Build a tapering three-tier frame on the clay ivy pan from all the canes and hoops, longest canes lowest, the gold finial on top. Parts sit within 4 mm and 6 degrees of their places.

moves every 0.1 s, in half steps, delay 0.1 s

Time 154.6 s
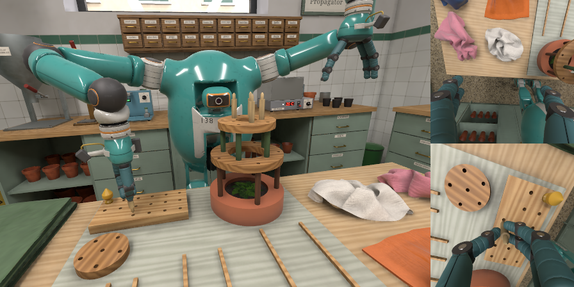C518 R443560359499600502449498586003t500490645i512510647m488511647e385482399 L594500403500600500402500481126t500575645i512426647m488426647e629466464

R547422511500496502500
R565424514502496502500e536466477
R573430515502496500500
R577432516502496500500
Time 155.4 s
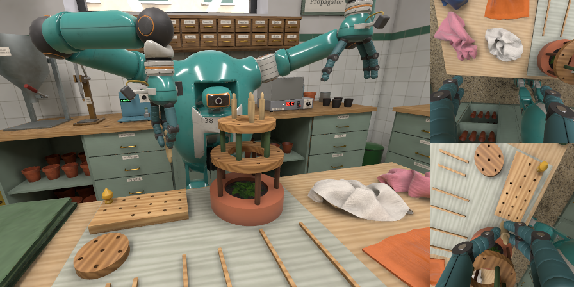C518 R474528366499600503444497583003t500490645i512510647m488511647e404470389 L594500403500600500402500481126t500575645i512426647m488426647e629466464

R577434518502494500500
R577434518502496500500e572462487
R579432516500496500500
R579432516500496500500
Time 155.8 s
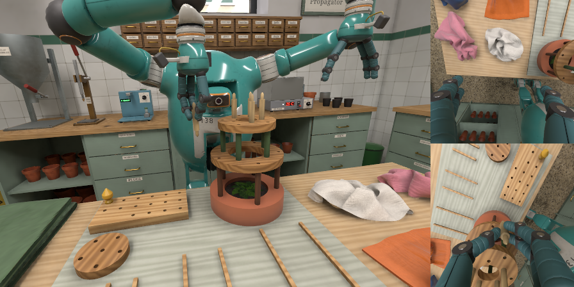C518 R491513370499600503441496580003t500490645i512510647m488511647e420462386 L594500403500600500402500481126t500575645i512426647m488426647e629466464

R577436516500496500500
R575446515500494500500
R571462515
R545494510502498498500
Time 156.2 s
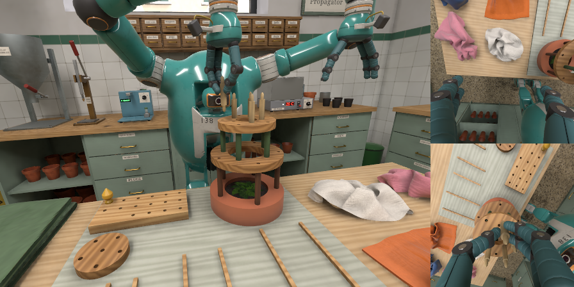C518 R508501373498600504438496578003t500490645i512510647m488511647e437456386 L594500403500600500402500481126t500575645i512426647m488426647e629466464

R518524506
R502524500
hold
hold
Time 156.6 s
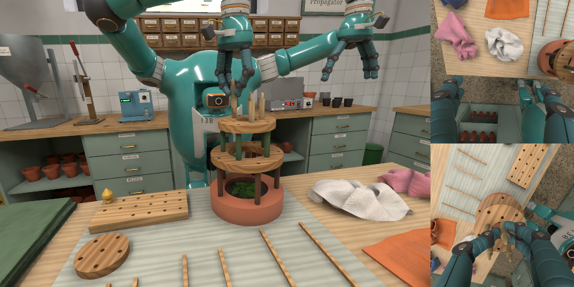C518 R510505374499600505438496578003t500490645i512510647m488511647e439458385 L594500403500600500402500482126t500575645i512426647m488426647e629466464

hold
R500502500
hold
Rt500503499i500496498
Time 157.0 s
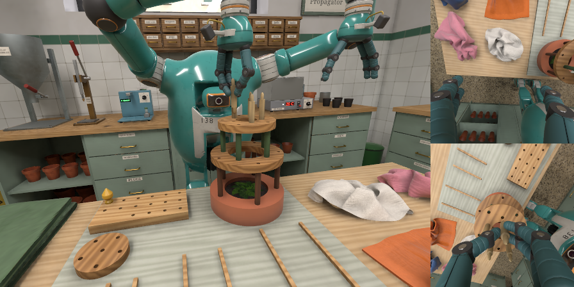C518 R510505374499600505438496578003t500490645i512510647m488511647e438458385 L594500403500600500402500481126t500575645i512426647m488426647e629466464

hold
R500502500498500502500
R500512500496500504500
R498524500495500506500
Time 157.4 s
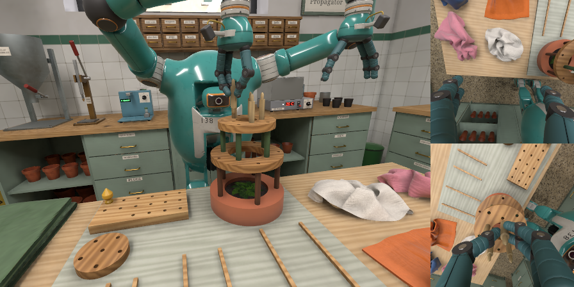C518 R510506374498600503438496578003t500490645i512510646m488511647e439458385 L594500403500600500402500481126t500575645i512426647m488426647e629466464

R498528500
R500526500500500502500
R500526500
R500526500
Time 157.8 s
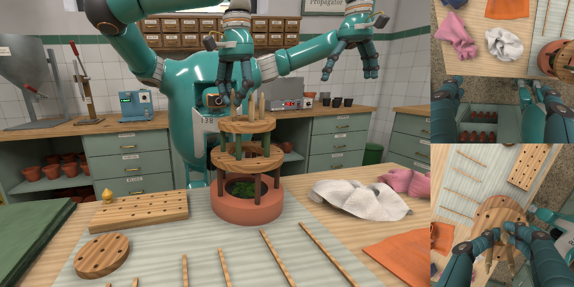C518 R510512374496600502438496578003t500490645i512510646m488511647e439460384 L594500403500600500402500481126t500575645i512426647m488426647e629466464

R500516500
hold
R500502500
R500502500
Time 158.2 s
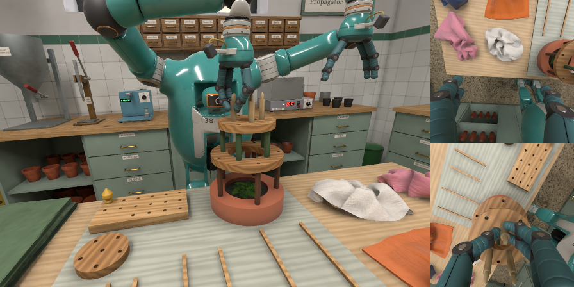C518 R510514374496600502438496578003t500490645i512510646m488510646e439461384 L594500403500600500402500481126t500575645i512426647m488426647e629466464

Rt500502499i500498499
R500500500t500501500i500499500m500499500
R500498500t500499500i500501500m500501500
Rt500498500i500502500m500503500
R500494500t500496500i500504500m500504500
R500474500t500495500i500505500m500505500
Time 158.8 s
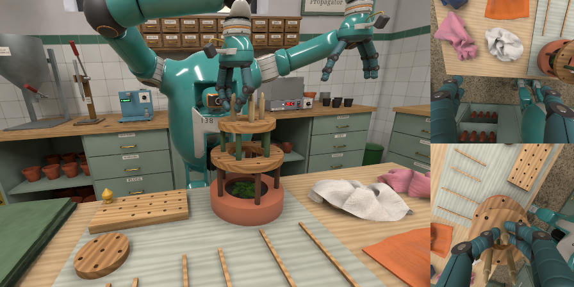C518 R510514374495600502438496578008t500487646i512512646m488513647e439461384 L594500403500600500402500481126t500575645i512426647m488426647e629466464

R496458498t500488500i500512500m500512500
R475472486498496500500t500481500i500519500m500519500
R450502473500494500500t500476500i500525500m500524500
R433534463500492498500t500473500i500528500m500527500
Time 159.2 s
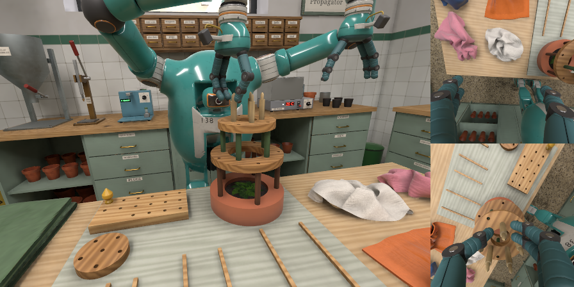C518 R504509371496600502436496577043t500469646i512529647m488530647e435460385 L595500403500600500402500481126t500575645i512426647m488426647e629466465

R428558459500492498500t500472500i500528500m500528500
R428566459500492500500t500474500i500526500m500526500e434532500
R427566461500490500500i500519499m500518499
R427564461498490498500t500489499i500510499m500510499
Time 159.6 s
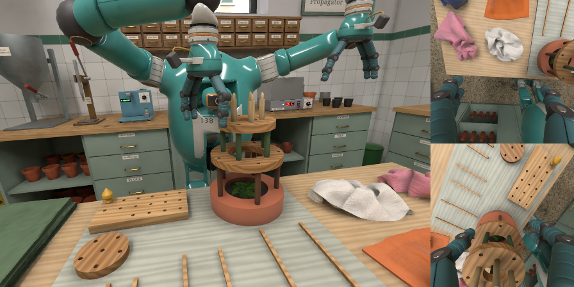C518 R488522362496600501431497572106t500438646i512561647m488561647e420467384 L594500403500600500402500481126t500575645i512426647m488426647e629466465

R427568461498492498500
R428566459500492498500
R428566459500492498500t500500499i500501500
R428566459498492500500
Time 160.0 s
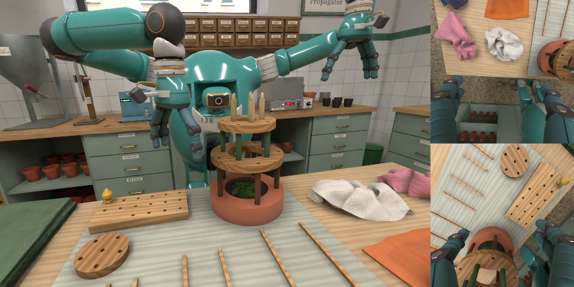C518 R472537353498600501426498568114t500434645i512564646m488565647e407475386 L594500403500600500402500481126t500575645i512426647m488426647e629466465

R427566461498492500500
R427566461500492498500
R426566459500492498500
R426566459498492500500t500500501e473524513
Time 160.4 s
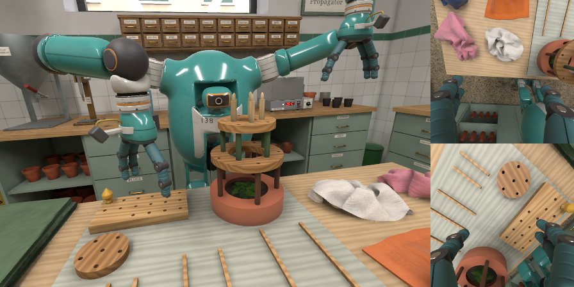C518 R456552344499600501422499563113t500434645i512565646m488565647e399483389 L594500403500600500402500481126t500575645i512426647m488426647e629466465

R427566461498492500500
R429564461498492498500
R433562463498492498500
R451548471498494500500
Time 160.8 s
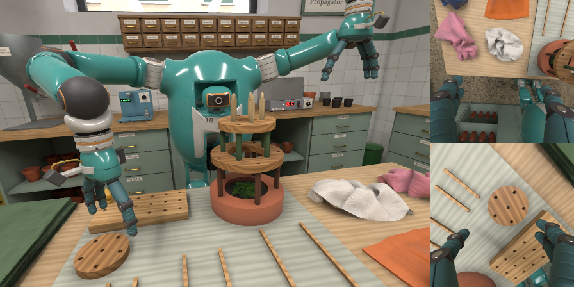C518 R440566335500600500418500558113t500434646i512565646m488565647e395489391 L594500403500600500402500481126t500575645i512426647m488426647e629465465

R472536483
R488520495500498500500
R498506500
hold
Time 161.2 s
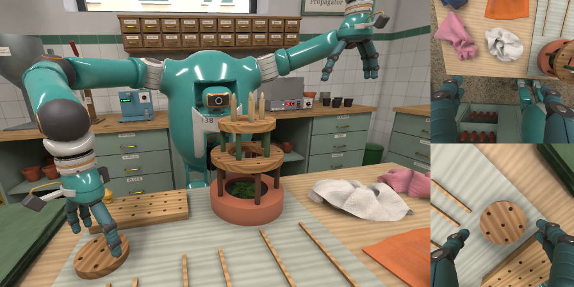C518 R436571333500600500417500556113t500434646i512565646m488565647e394492391 L594500403500600500402500481126t500575645i512426647m488426647e629465465

hold
hold
R502522502
R502544504
R500552504
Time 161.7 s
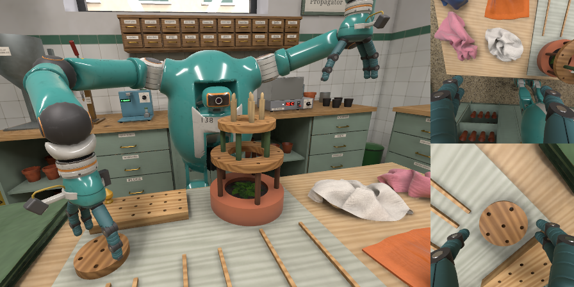C518 R436576334500600500417500556113t500434646i512565646m488565647e395494391 L594500403500600500402500481126t500575645i512426647m488426647e629465465

R500542500
R500524500
hold
hold
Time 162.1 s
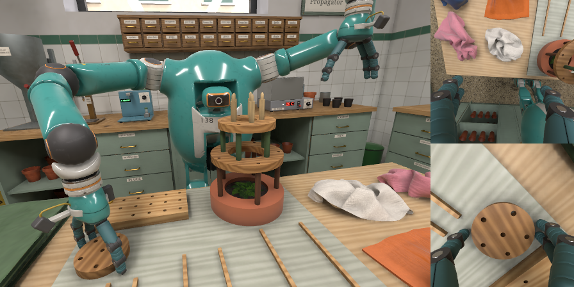C518 R436581334500600500417500556113t500434646i512565646m488565647e396497390 L594500403500600500402500481126t500575645i512426647m488426647e629465465

hold
Rt500504500i500495500m500496500
Rt500505500i500494500m500495500
Ri500494500m500495500
Ri500494500m500495500
Rt500501499i500494500m500495500
Rt500502499i500494500m500495500
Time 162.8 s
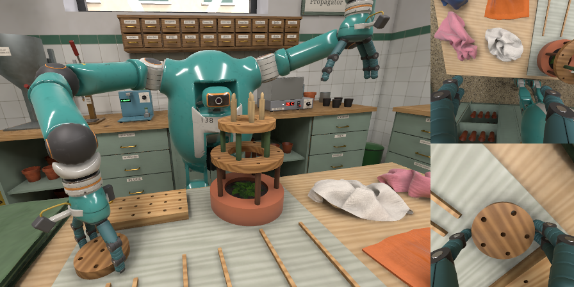C518 R436581334500600500417500556101t500439646i512557646m488558646e396497390 L594500403500600500402500481126t500575645i512426647m488426647e629465465

Rt500503500i500494500m500495500
Rt500499500i500499500m500495500
Rt500501501i500498501m500499501
Rt500507501i500494501m500496501
Rt500514502i500490501m500492501
Rt500517501i500488500m500489500
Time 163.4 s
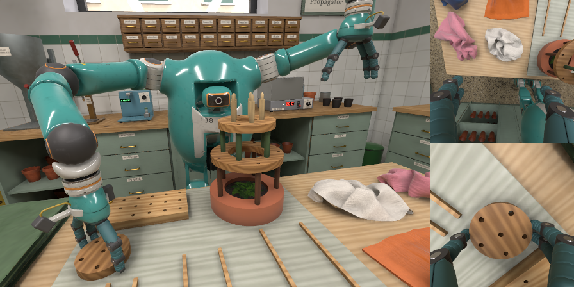C518 R436581334500600500417500556095t500441646i512553647m488554647e396497390 L594500403500600500402500481126t500575645i512426647m488426647e629465465

hold
Ri500487500m500489500
Rm500488500
hold
R500498500
R500488500
R500474500
R500456498
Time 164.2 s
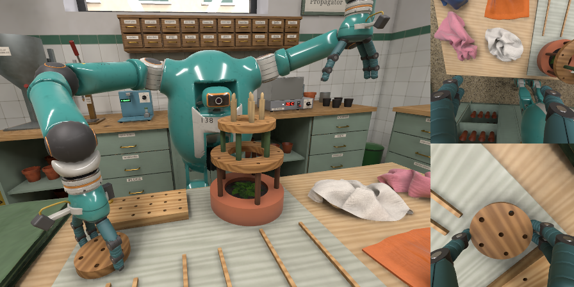C518 R436579334500600500417500556095t500441646i512553646m488554647e395496391 L594500403500600500402500481126t500575645i512426647m488426647e629465465

R500442500
R500424500
R500410500
R500404500
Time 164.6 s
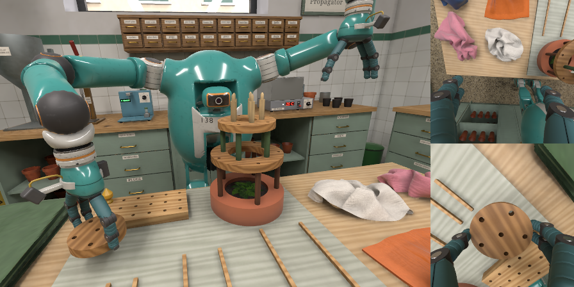C518 R436562334500600500417500556095t500441646i512553646m488554647e393488392 L594500403500600500402500481126t500575645i512426647m488426647e629465465

R502406500e495452506
R510408505e499452506
R517410510
R535412515
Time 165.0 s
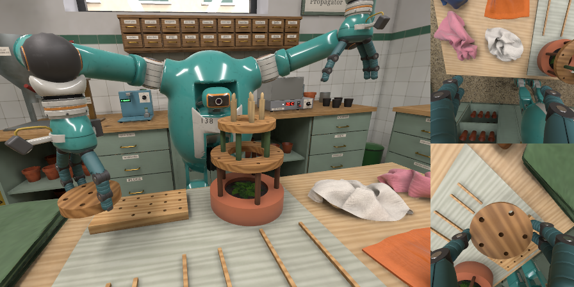C518 R438541335500600500417500556095t500441646i512553646m488554647e393478394 L594500403500600500402500481126t500575645i512426647m488426647e629466464

R548428527
R561438534
R571448539
R574454541
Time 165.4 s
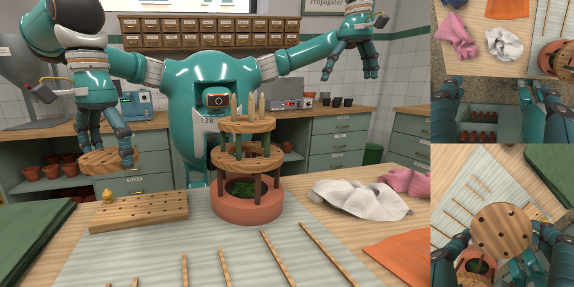C518 R451528342500600500417500556095t500441646i512553646m488554647e397472392 L594500403500600500402500481126t500575645i512426647m488426647e629466464

R574456541500502500500
R574456541
R574456541
R572456541e545470488
